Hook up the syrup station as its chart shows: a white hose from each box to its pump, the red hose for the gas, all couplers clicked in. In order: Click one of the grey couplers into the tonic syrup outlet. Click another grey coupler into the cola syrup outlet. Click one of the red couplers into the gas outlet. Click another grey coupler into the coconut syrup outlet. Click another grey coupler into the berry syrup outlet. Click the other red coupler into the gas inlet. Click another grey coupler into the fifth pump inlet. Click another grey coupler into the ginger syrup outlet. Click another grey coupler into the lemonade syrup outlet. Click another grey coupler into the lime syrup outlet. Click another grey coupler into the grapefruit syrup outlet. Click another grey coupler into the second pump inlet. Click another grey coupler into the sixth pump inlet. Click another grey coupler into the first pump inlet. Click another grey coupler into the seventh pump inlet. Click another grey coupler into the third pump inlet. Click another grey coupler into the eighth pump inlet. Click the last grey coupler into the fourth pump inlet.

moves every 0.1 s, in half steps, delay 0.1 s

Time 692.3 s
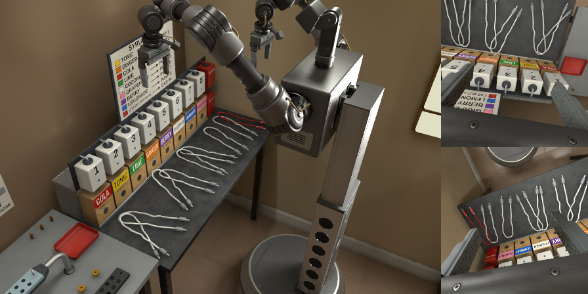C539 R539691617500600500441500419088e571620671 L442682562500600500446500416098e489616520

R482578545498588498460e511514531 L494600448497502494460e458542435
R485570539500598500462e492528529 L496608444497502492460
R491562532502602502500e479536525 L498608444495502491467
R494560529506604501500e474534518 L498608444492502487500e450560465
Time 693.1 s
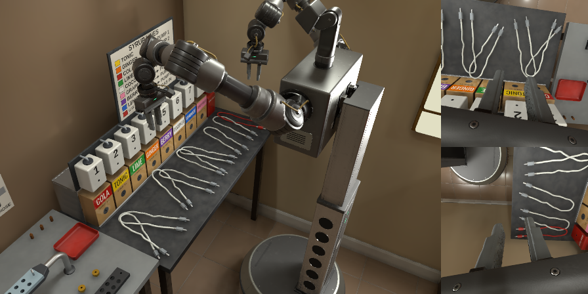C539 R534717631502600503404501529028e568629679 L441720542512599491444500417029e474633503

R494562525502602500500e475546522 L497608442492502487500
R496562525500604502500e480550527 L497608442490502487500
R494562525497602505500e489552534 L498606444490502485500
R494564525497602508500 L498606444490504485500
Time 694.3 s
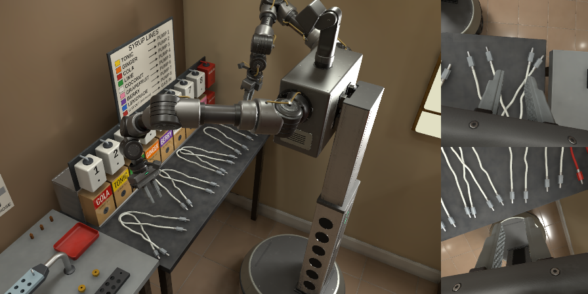C539 R530752644484598514564500577028e555652685 L439781510538588471439500421029e456677506

R495562519522600515500e416520385 L498610444492502489500
R495566521522600511500e427538400 L496608446493502493500
R495578523519596505500e439572432 L499604450495502497500
R496590527516586502500 L500596458498502498500
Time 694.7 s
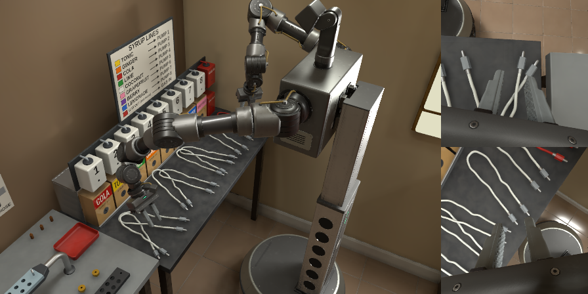C539 R529767648494592538599500515028e537659663 L439804498544583466438500422029e457705515

R496584527510562501500 L500576470
R497570521506536499500 L499556482e526588524
R498542512502514500500 L499528492e519556517
L502512498e510528511
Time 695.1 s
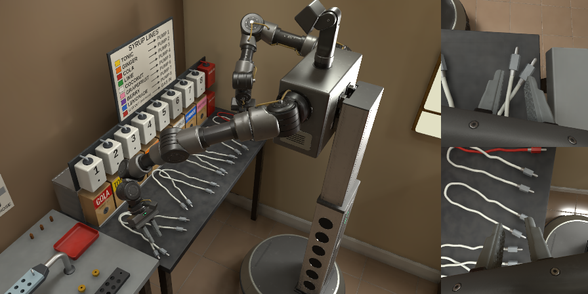C539 R528780652507590543599499485028e533673661 L439816494544583465437501422029e461722519

hold
hold
hold
L516508485498500500493
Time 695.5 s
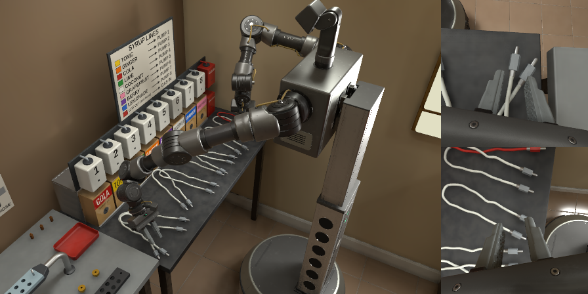C539 R528781652507590543599500485028e533673661 L439816493544583465437500422029e461722519

L534516473
L545522463
L544522467
L538522472
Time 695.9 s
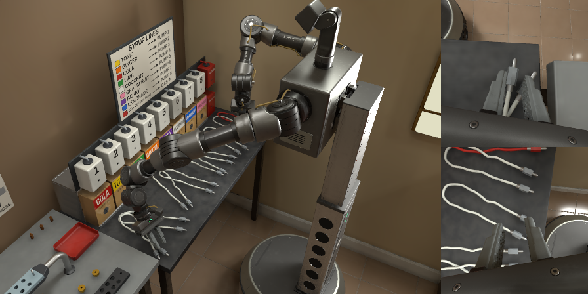C539 R528780652507590543599500485028e533673661 L446820488543583465437500422022e461719508

L529524479
L517528489
L506532497
L502528502
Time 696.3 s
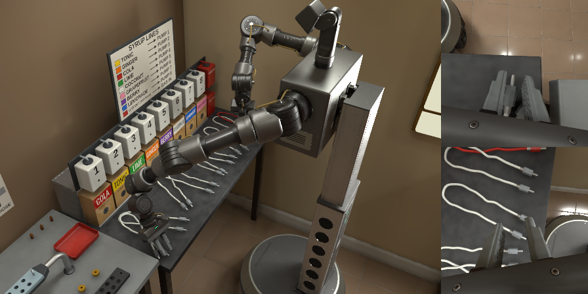C539 R528781652507590543599500485028e533673661 L450824485543583465437500422022e462721504

L500518498
L495508495
L491502491
L493500493
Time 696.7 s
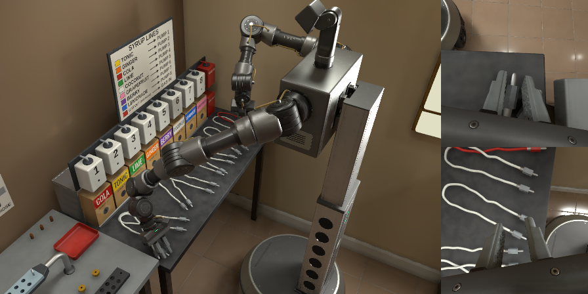C539 R528780652507590543599500485028e533673661 L449828484544583465437500422022e463726508

hold
L503500506
L504500512
L500500514
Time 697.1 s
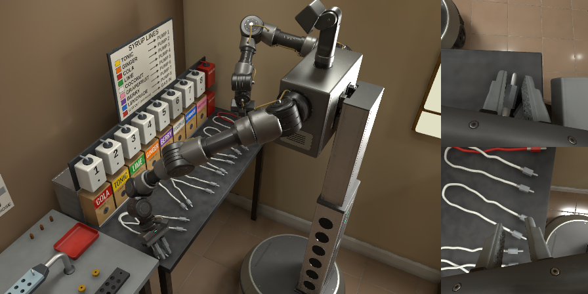C539 R528781652507590543599500485028e533673661 L449828485543583465437500422022e463726508

L492500513
L488500512
L485502510
L487500510
